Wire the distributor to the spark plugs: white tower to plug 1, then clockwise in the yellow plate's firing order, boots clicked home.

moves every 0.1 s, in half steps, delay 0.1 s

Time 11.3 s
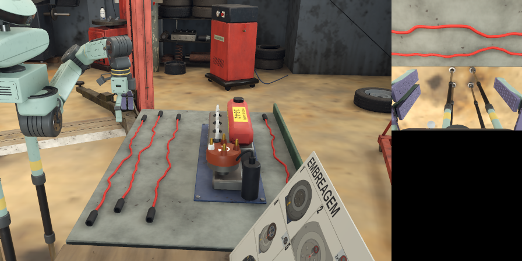C523 R438616567500600500494500400120e381580632

hold
R500494500
R500480500e500482500
R500466500e500464500
R500458500e500456500
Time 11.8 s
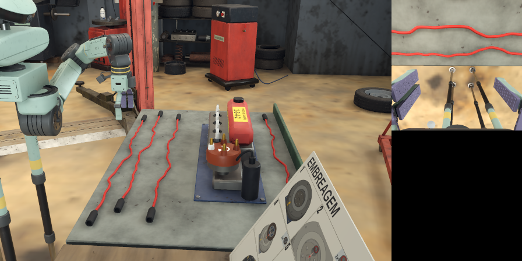C523 R438612567500600500494500400120e381576632

R500466500e500462500
R500480500e500476500
hold
hold
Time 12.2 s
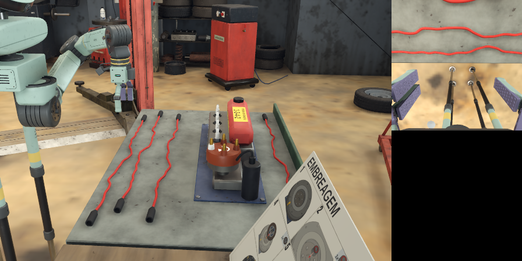C523 R438607567500600500494500400120e381571632

hold
hold
B501500500
B510498500
B524496500
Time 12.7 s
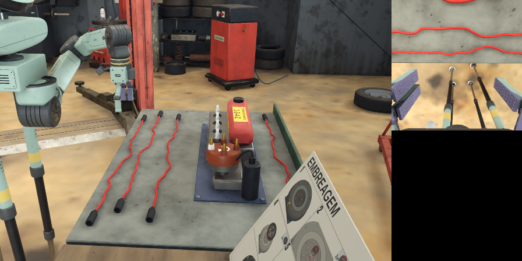C523 R439607567500600500494500400120e382571632

B539493500
B550491500
B555490500
B553491500
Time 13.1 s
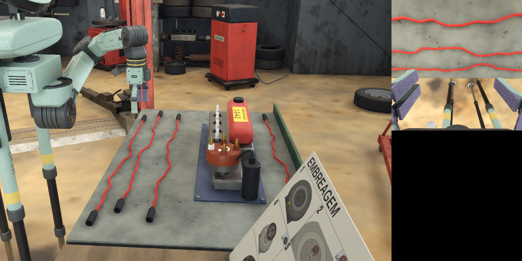C523 R458607562500600500494500400120e401571627

B545492500
B532494500
B516497500
hold
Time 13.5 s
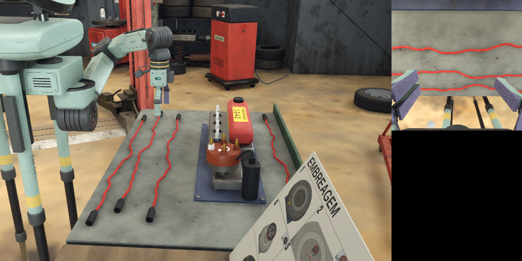C523 R473608558499600500494500400120e416571624

hold
hold
hold
hold
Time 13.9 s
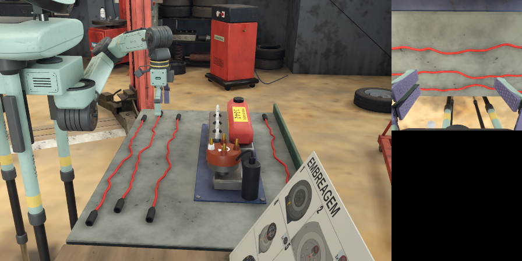C523 R472607558500600500494500400120e415571624

hold
R506494473499508498460
R514488441497516497460
R521482411495522497460e585486476
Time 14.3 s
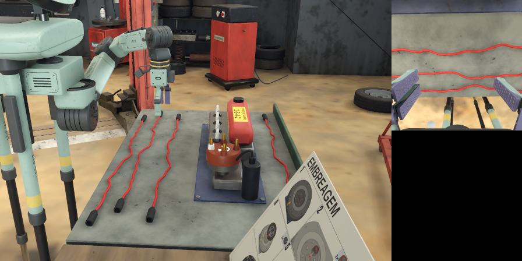C523 R474606553501600499488499401114e421569622

R523478398494524496460e607492467
R525476391494528494460
R522478387494528494460
R519480386494528494460e606494440
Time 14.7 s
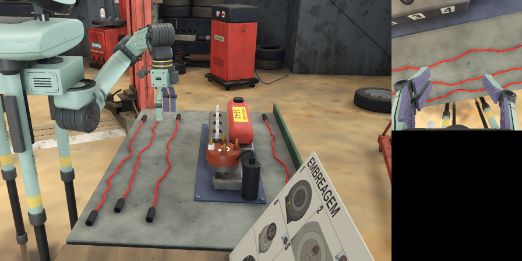C523 R479601530504600495469497405080e442565613

R519482386492528494460e605500434
R517484387492530496467e601504424
R514484384492530494500e596506415
R512488384492528494500
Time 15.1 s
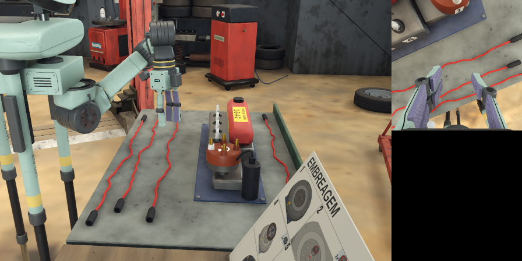C523 R482598506505599490450494414043e464565597

R514490384492528494500e577508407
R515492387494528494500e575518402
R520496388494528494500e561514404
R534498392492528494500e544506410
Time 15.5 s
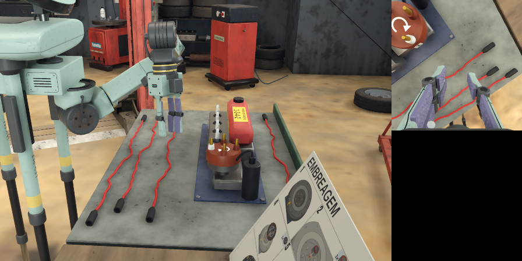C523 R485596481506599484433492426037e479567576

R551498399492528494500e536508417
R574500417491528492500e531516429
R592504436493528492500e527524443
R607506454494528494500e523528455
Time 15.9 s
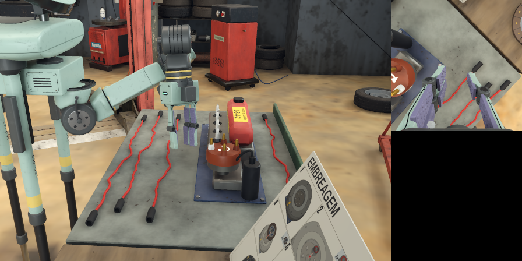C523 R499596462506597478418492443037e486570559

R615506471492528494500e521532461
R616510483491528492500e517530469
R618516488493528492500e515528468
R618520493493528492500e514530466
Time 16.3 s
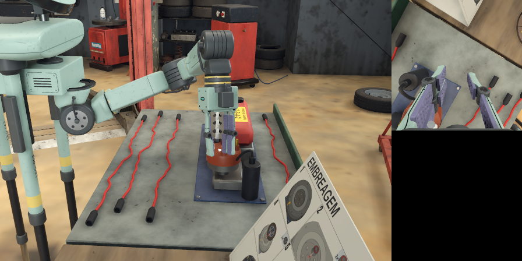C523 R523597457504596472408493462037e490576550

R616526495494526494500e511528458
R615532498494526494500e510526453
R615538498493528492500e510526440
R611548497493528492500e505524431
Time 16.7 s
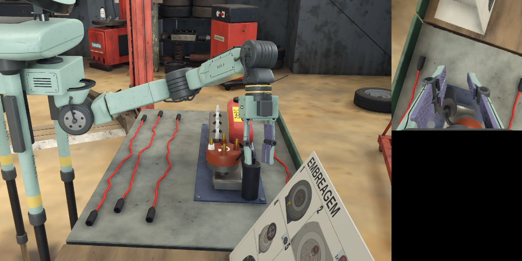C523 R546603455501594467402495482037e492581538

R604558497493528492500e498522418
R580558501496522493500
R560556503496518493500
R547554503497516492500
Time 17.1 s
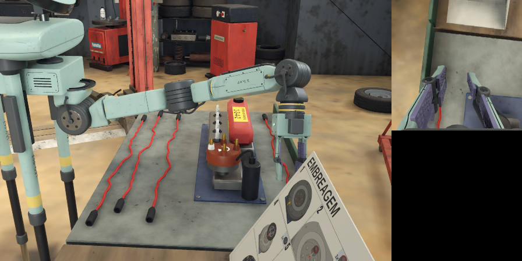C523 R563615454498593463400498500037e491585521

R535554503498510494500
R520546502499506498500
R512526504
R504508501
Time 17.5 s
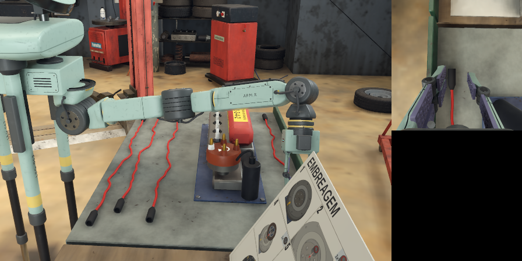C523 R568624454497593462400499506037e489588512

hold
hold
hold
R501504502499500498496
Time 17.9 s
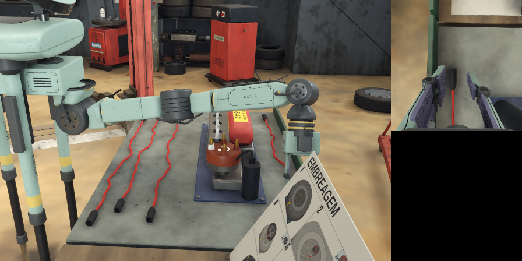C523 R568624454498593463400499505037e489588512

R506520506
R513536513500498500494
R511542509
R509542510
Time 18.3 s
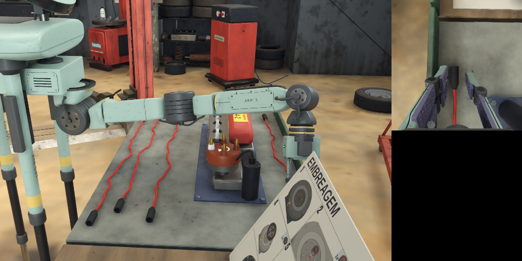C523 R570630455498593463400500505030e491592517

R508536506
R503528501
R500518500
R501510502
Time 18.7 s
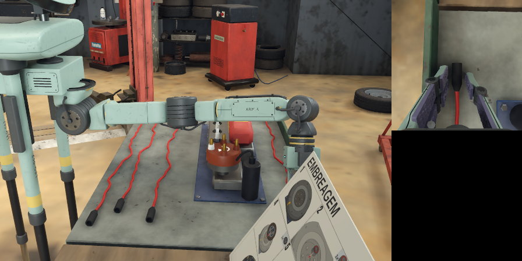C523 R571636456498593463400500505030e493596520

hold
R500502500
R500500500500500500470
hold
hold
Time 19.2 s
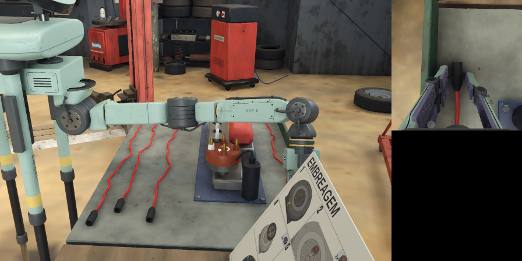C523 R571637456498593463400500505029e493596520

hold
hold
hold
hold
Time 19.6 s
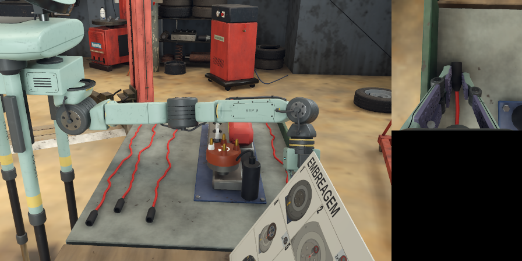C523 R571637456498593463400500505017e493596520

hold
hold
R500492500
R500482500
